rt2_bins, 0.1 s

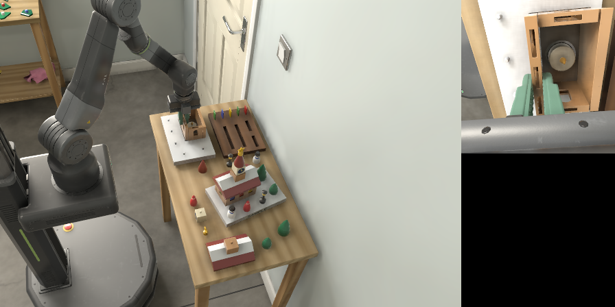R 461 168 87, -1 0 -100, 100 0 -1, 11. Base. Camera 210 -938 1273, 24 59 -77, 95 -30 7

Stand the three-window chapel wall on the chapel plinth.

0 127 128 126 128 128 128 239 128 128 128
